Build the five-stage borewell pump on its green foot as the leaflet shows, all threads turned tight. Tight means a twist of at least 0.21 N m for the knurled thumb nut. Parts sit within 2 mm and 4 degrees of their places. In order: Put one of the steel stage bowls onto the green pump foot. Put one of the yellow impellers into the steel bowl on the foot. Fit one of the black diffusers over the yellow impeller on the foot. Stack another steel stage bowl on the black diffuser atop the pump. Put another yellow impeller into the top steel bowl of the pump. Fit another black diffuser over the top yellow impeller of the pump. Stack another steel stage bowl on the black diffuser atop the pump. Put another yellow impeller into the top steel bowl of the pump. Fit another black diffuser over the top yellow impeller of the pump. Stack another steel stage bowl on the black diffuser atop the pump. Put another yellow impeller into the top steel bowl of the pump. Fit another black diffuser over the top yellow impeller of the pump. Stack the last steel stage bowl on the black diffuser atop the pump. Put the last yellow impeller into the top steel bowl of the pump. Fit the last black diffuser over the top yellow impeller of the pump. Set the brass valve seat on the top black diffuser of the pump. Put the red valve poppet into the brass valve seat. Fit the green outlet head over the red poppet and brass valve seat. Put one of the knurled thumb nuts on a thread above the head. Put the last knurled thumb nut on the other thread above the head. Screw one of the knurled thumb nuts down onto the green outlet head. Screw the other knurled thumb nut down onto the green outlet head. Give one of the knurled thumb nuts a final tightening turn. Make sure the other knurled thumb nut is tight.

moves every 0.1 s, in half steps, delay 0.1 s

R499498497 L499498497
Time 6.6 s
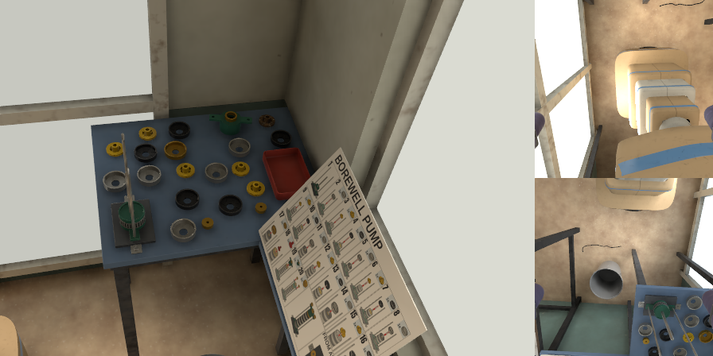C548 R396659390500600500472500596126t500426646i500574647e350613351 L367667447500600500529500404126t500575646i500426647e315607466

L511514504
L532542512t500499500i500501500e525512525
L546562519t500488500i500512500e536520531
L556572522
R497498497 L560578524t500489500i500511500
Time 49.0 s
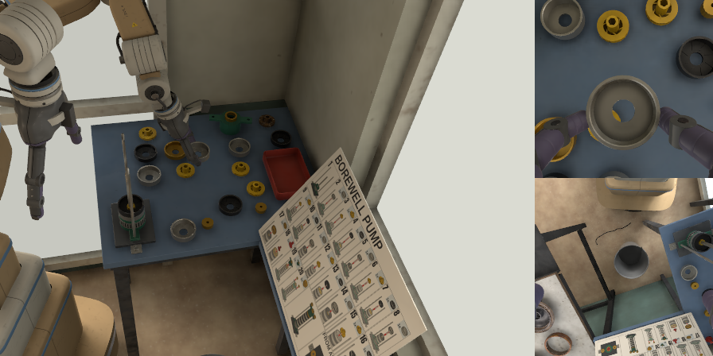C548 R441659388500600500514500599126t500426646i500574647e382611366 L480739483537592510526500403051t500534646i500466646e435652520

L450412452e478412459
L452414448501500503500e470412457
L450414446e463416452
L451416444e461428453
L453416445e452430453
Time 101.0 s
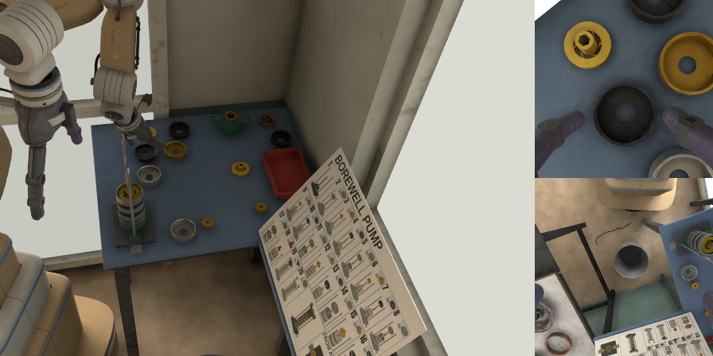C548 R441659388500600500514500599126t500426646i500574647e382611366 L450761501514593534592500462064t500541646i500460647e441657512

hold
L499500496
L501502492
L500508494
L499514497t500495500i500505500
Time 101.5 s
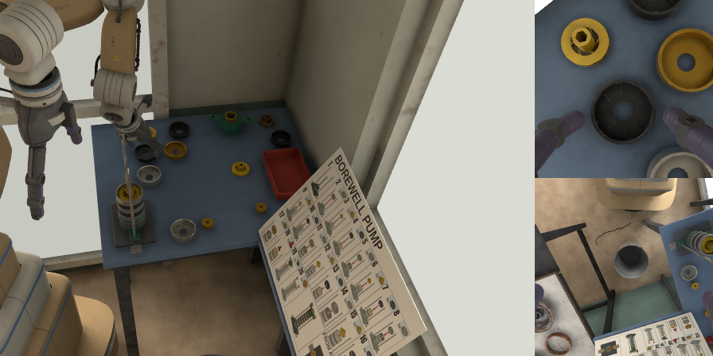C548 R441659388500600500514500599126t500426646i500574647e382611366 L451763500514593534592500462064t500541646i500460647e442658511

L498516499
L498512499t500495500i500505500
L497504497t500495500i500505500
Lt500499500i500501500
Lt500496499i500506499
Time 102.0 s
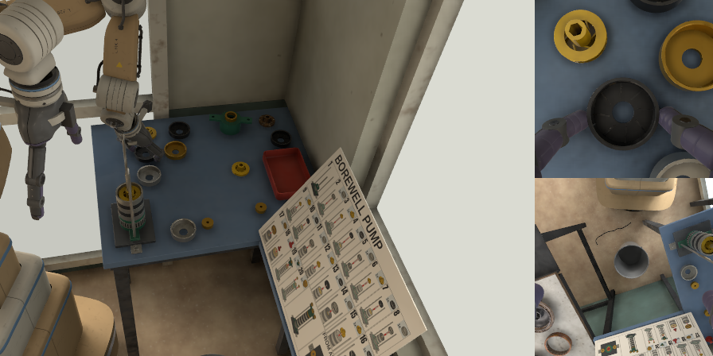C548 R441659388500600500514500599126t500426646i500574647e382611366 L450766500514593534592500462054t500536646i500464647e443661510

L498498499t500493499i500512498
Lt500490498i500516497
hold
Lt500489498i500516497
hold
L499496497
L499484497
L497468497
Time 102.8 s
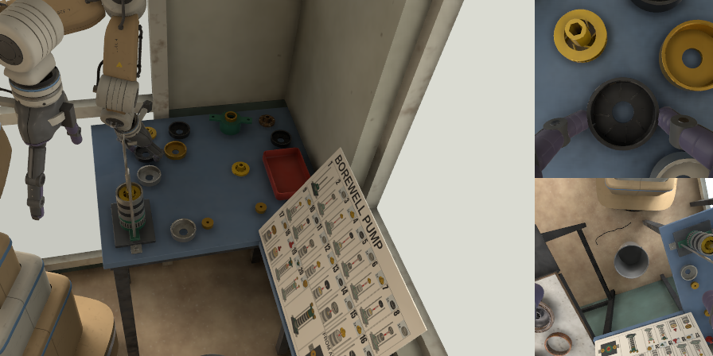C548 R441659388500600500514500599126t500426646i500574647e382611366 L451765500514593534592500462052t500534646i500466646e442660511

L492448485
L486428472502500501500
L484414465e483432474
L483408463e475426475
L481406460e469428479
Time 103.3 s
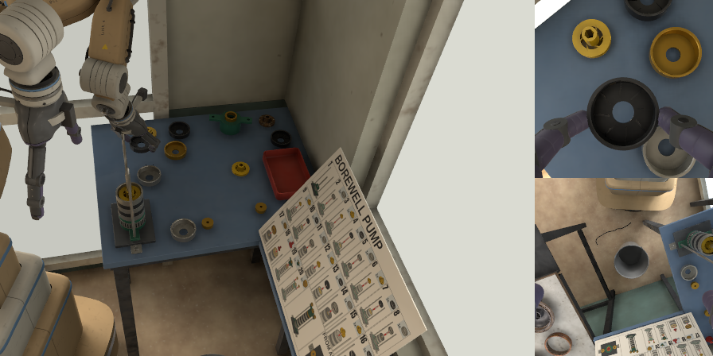C548 R441659388500600500514500599126t500426646i500574647e382611366 L448748494515593534592499462052t500534646i500466646e438644507

L481406460500502500500e458420476
L480406458500512500500e446414472
L476408456501522503500e442424479
L471412453501530503500e439436486
L467414447501534503500e436442490
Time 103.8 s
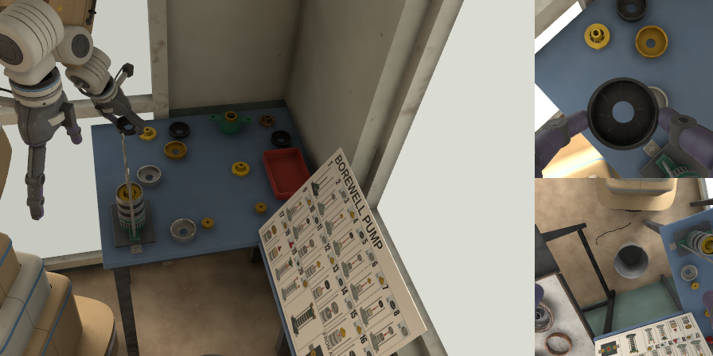C548 R441659388500600500514500599126t500426646i500574647e382611366 L443723483519593533587499451052t500534646i500466646e423623502

L464416444501534503500e425442484
L463422439501534503500e430452488
L466430432499534502500e452470484
L472444426499532502500e484486478
L484470419499530502500e507494458
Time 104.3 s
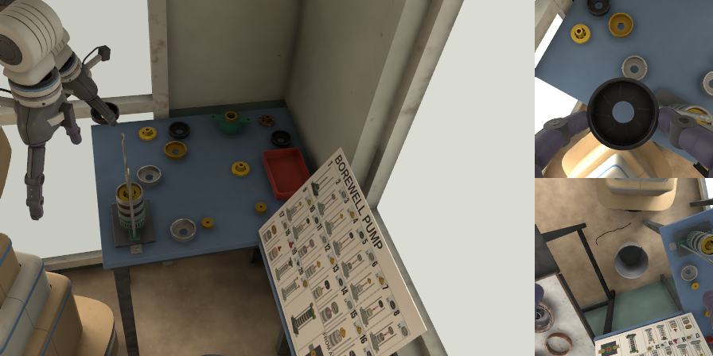C548 R441659388500600500514500599126t500426646i500574647e382612367 L434703467529592525567499426052t500534646i500466646e408612497

L497498419499530502500e519500443
L515526421499532502500e531510437
L529546430499532502500
L543556453498532499500
L552558475498532499500
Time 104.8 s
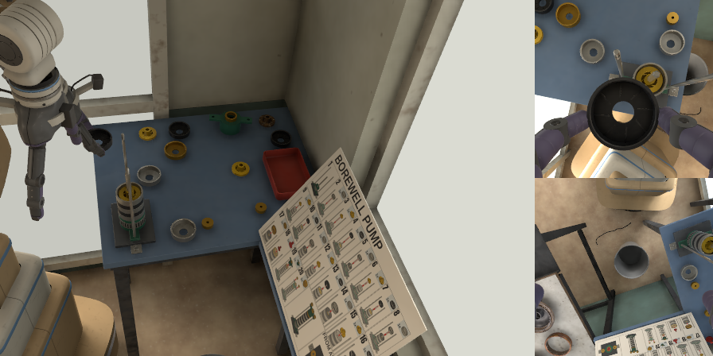C548 R441659387500600500514500599126t500426646i500574647e382611367 L438708447533593517543501410052t500534646i500466646e417616481

L549548493498526499500
L537534504499520497500
L520518504
L504504501498504499500
hold
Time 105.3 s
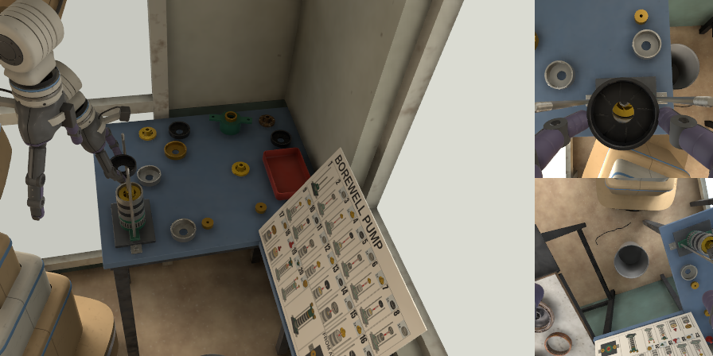C548 R441659388500600500514500599126t500426646i500574647e382611366 L448718446536593511526501403052t500534646i500466646e424622482

hold
L506502502
L511508504
L508528502
L500550500
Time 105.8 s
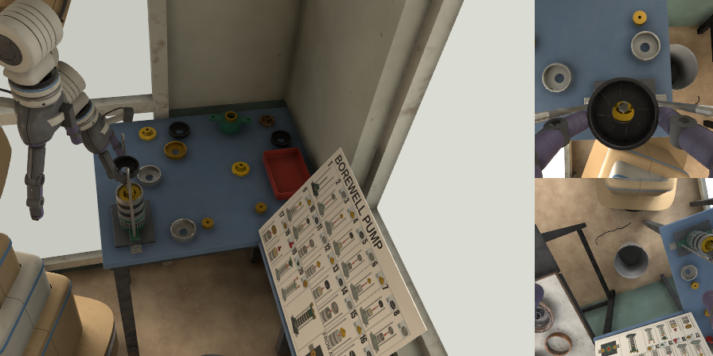C548 R441659388500600500514500599126t500426646i500574647e382611366 L450720446536593510526500403051t500534646i500466646e427624482

L498558499e528532471
L498556499
L498544499
L497530501
L497520501
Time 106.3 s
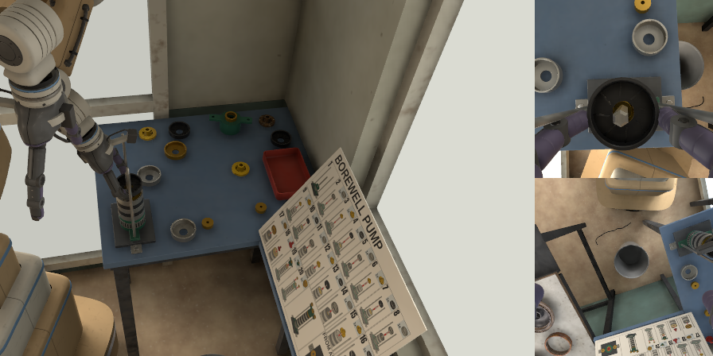C548 R441659388500600500514500599126t500426646i500574647e382611366 L450734446536593510526501403051t500534646i500466646e433632475

L498510499
L498504499
hold
hold
Lt500492499i500512498
Lt500497500i500504500
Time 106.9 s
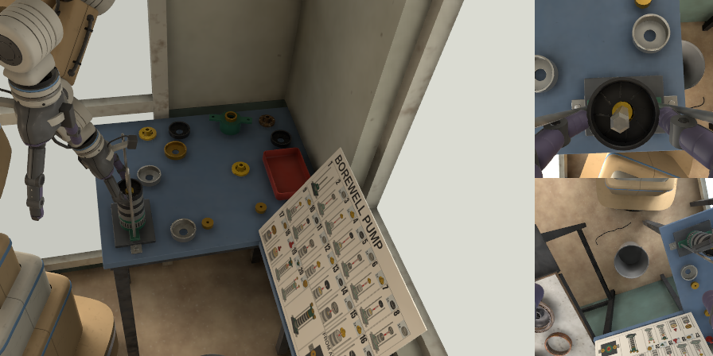C548 R441659388500600500514500599126t500426646i500574647e382611366 L450737446536593510526500403052t500535646i500466646e434633474

L500498500t500501500i500499500
Lt500501500i500498500
Li500499500
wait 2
L488492498i500499500
L477484493t500501500
L473470481
L476454469t500504500i500496500
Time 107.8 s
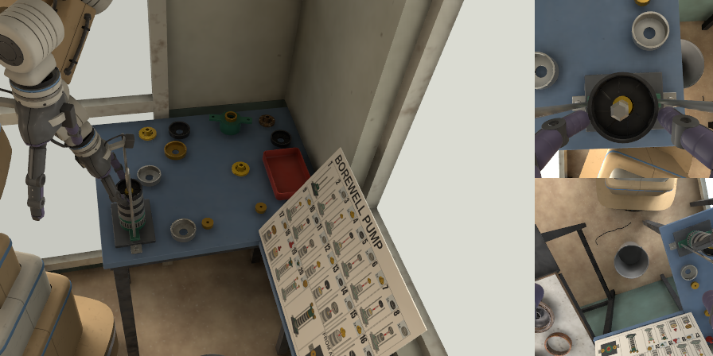C548 R441659388500600500514500599126t500426646i500574647e382611367 L447735445536593510526500403055t500536646i500464646e432631473

L487436456t500504500
L498426447
L509422446e461466489
L517426453
L528444473
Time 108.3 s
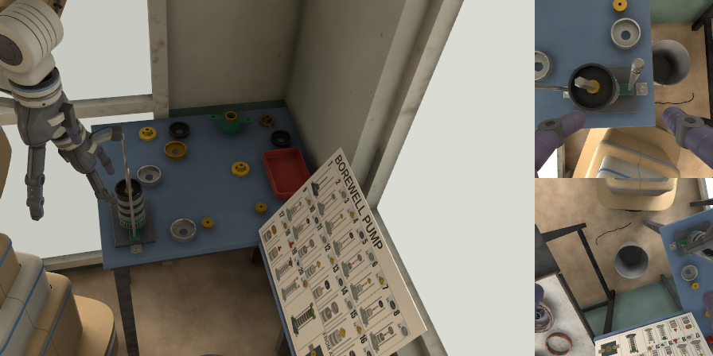C548 R441659388500600500514500599126t500426646i500574647e382611367 L447717432536593510526500403063t500540646i500461646e422621470

L536466499500498500500
L546490526501490498500
L554508547499480497500
L556524560498474499500
L555534569501472498500
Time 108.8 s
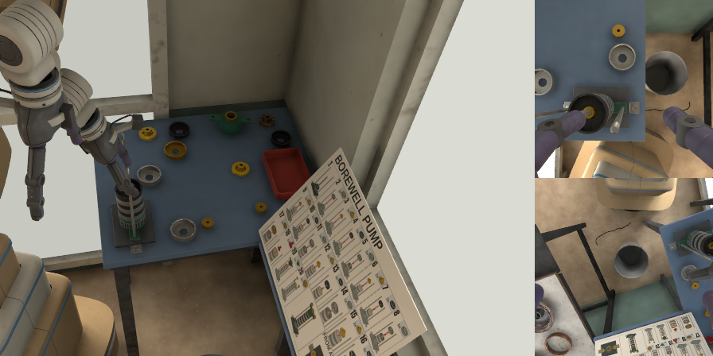C548 R441659387500600500514500599126t500426646i500574647e382611366 L459713437535593513536500407063t500540646i500460646e426624476

L551542569501472498500
L552548566501472498500
L553556555501472498500
L550564542501472498500e536548493
L544574519501472498500
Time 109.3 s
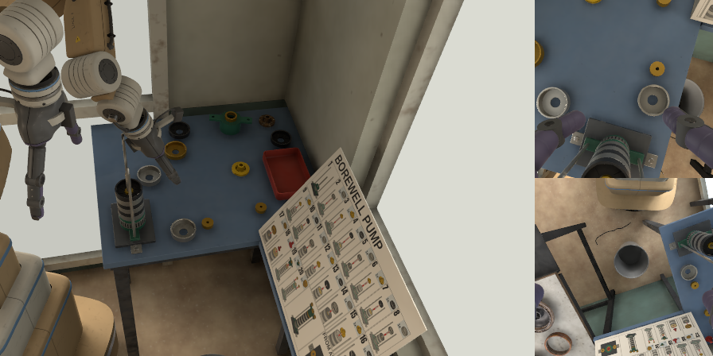C548 R441659388500600500514500599126t500426646i500574647e382611366 L474727454529593522559500420063t500540646i500460646e436635480

L538580493501472498500
L528580467501472498500
L519580449499472497500
L509574442499474497500
L498568442499476497500e506588430
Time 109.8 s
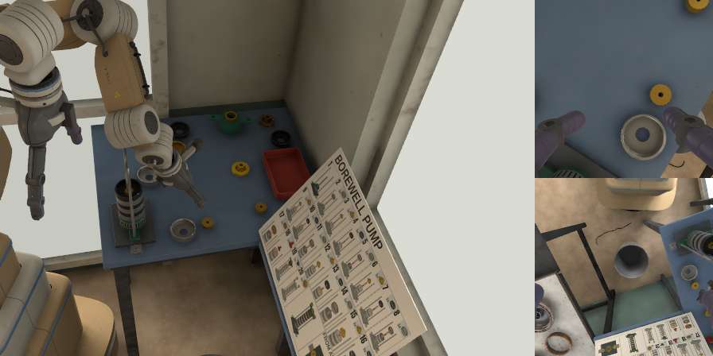C548 R441659388500600500514500599126t500426646i500574647e382611366 L483749449522593530579501439063t500540646i500460646e443655463

L487554456501480498500
L480538470501486498500
L486518485499494497500
hold
L496498499
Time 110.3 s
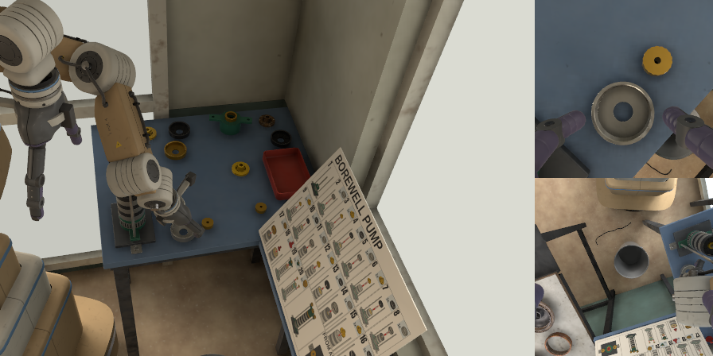C548 R441659387500600500514500599126t500426646i500574647e382611366 L481760441519593533587500450063t500540646i500460646e443666456

hold
L498498499
L498510499
L496524501t500495500i500505500
L496524501
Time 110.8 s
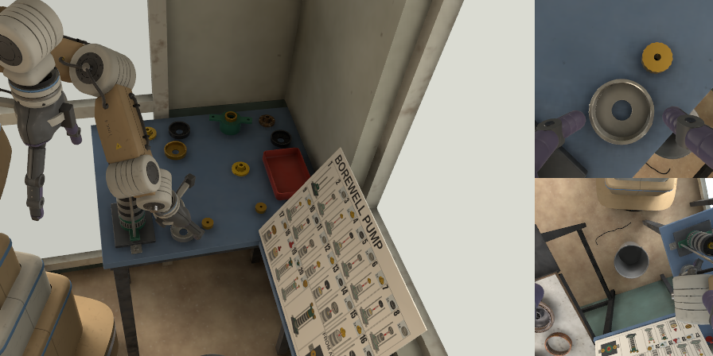C548 R441659387500600500514500599126t500426646i500574647e382611366 L480762441519593533586500450063t500540646i500460646e443667455

L498514499t500495500i500505500
Lt500495500i500505500
Lt500495500i500500501
Lt500497499i500505499
L497498501t500493499i500513498
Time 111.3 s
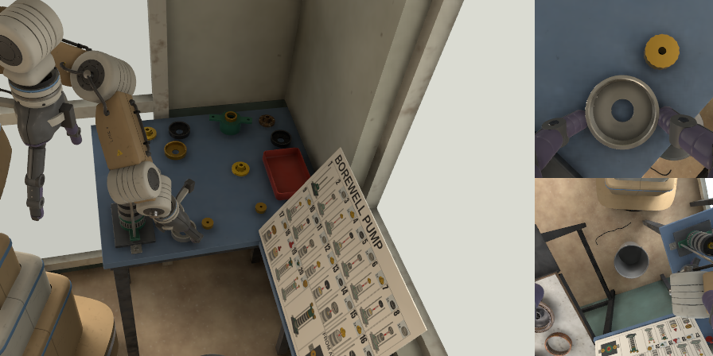C548 R441659387500600500514500599126t500426646i500574647e382611366 L480766441519593532586500450053t500534646i500463647e443670455

Lt500489497i500521495
hold
Lt500487497i500520495
hold
Li500519496
hold
L497496501
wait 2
L497484501
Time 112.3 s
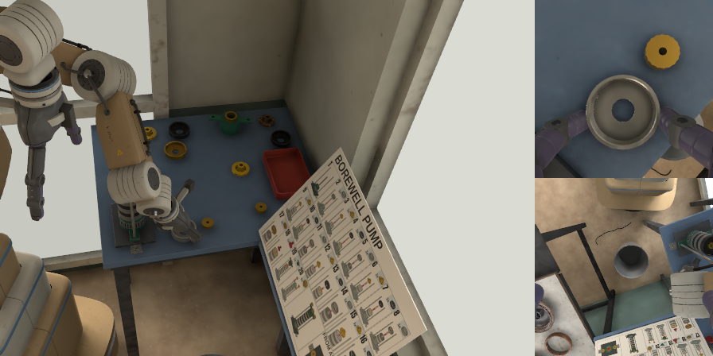C548 R441659388500600500514500599126t500426646i500574647e382611366 L480766441519593532586500450051t500533646i500466646e443670455

L497466503
L503440505500506500500
L508418509500514500500
L507402517500518500500
L505396525500520500500
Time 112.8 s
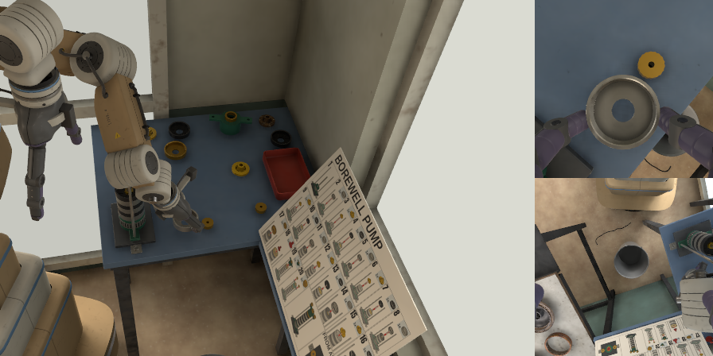C548 R441659387500600500514500599126t500426646i500574647e382611366 L482751442522593531583499444051t500533646i500466646e442656461

L500396534500522500500
L495400542502522501500
L488404551501520503500
L478406554501520503500e465430568
L464410545500520500500e448422557
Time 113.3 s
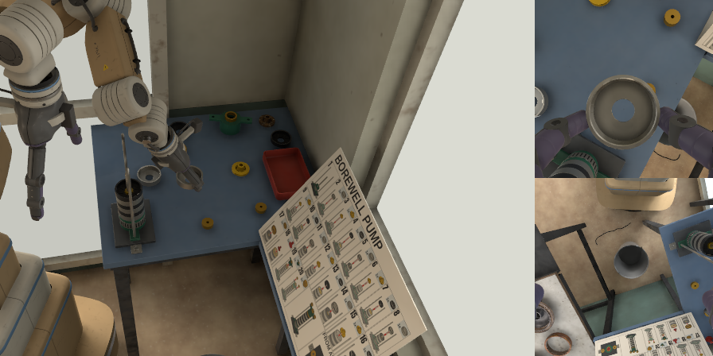C548 R441659388500600500514500599126t500426646i500574647e382611366 L481724453527593526569499428051t500533646i500466646e436635479

L446412531500520500500e440426550
L429424504501520503500e445444534
L417434483501522503500
L413448465501520503500
L412458454501520503500
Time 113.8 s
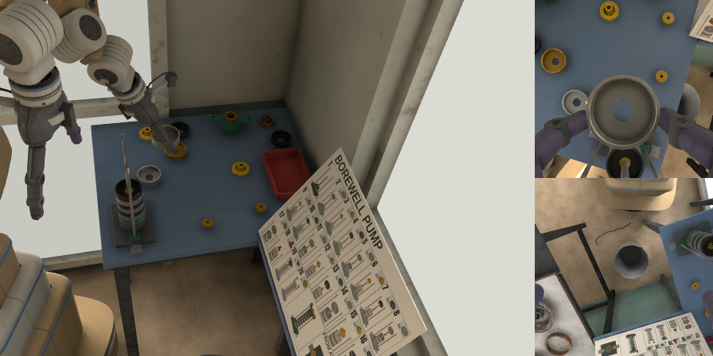C548 R441659388500600500514500599126t500426646i500574647e382612367 L464704456533592519553499415051t500533646i500466646e420619489

L411470450501520503500
L416484454501518503500
L436504464501514503500
L465526478499510502500
L492556491499512502500e529518488
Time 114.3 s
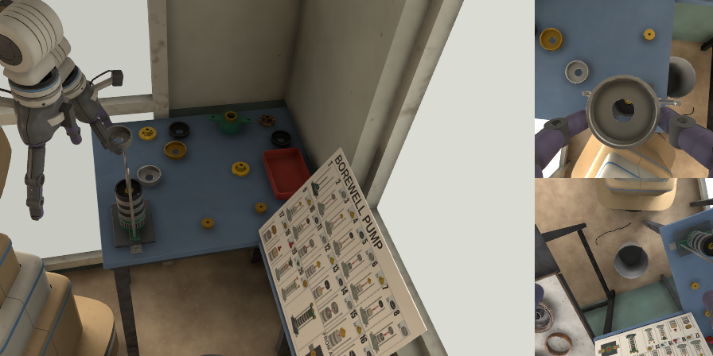C548 R441659388500600500514500599126t500426646i500574647e382612367 L444700445536592515538500407051t500533646i500466646e415615485

L510576501499516502500e543530491
L513572504499516502500e546534494
L513550504500512500500e537528497
L508524502e521516501
L500506500e510506501
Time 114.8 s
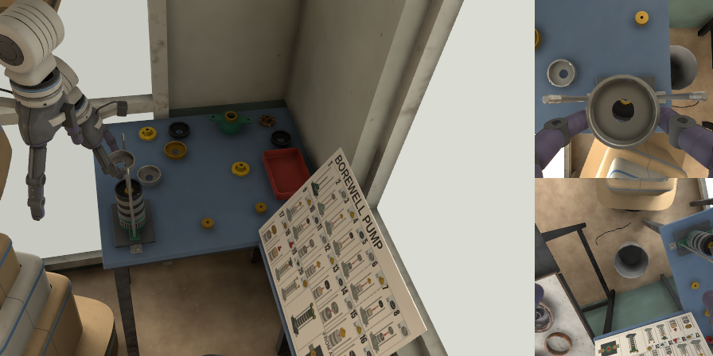C548 R441659388500600500514500599126t500426646i500574647e382612367 L448717446536593510527500404051t500533646i500466646e424622483

Le506502502
hold
hold
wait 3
L499498497
hold
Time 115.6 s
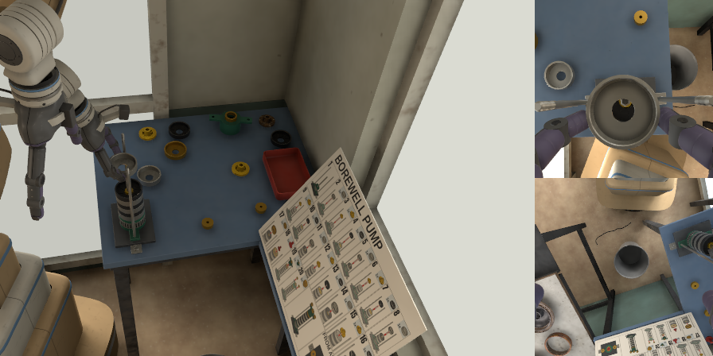C548 R441659388500600500514500599126t500426646i500574647e382611366 L448718446537593510527500404051t500533646i500466646e425622483

hold
L496496499
L500498500
L506502500
L508516501
L504532499
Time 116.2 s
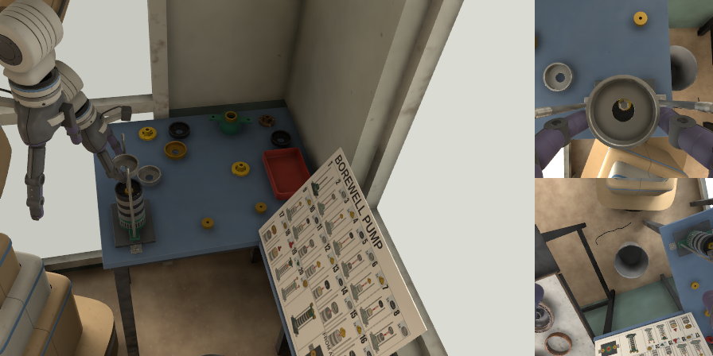C548 R441659388500600500514500599126t500426646i500574647e382611366 L449720446536593510527500404051t500533646i500466646e426623482

L499542497
L496548499
L496542499
L496534499e517518487
L496522499
